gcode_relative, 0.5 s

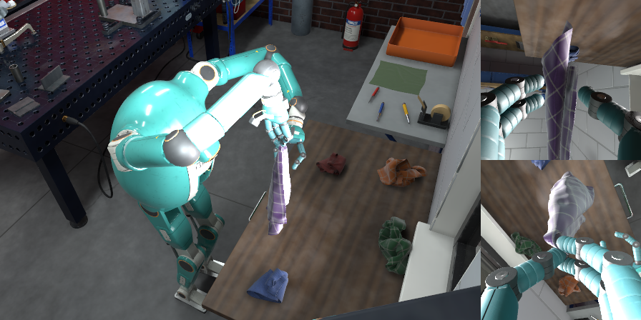R 456 -46 1243, 22 0 -98, -85 49 -19, 0, tips 0 -3 142, 12 4 145, -12 3 144. L 423 112 991, 14 -84 -52, 99 17 0, 35, tips 0 27 146, 12 -25 146, -12 -26 147. Base. Camera 769 -917 2078, -33 63 -70, 90 43 -4

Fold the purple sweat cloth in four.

T2 G91 G1 X0.0 Y0.0 Z0.0 A0.0 B0.0 C0.0 S35.2
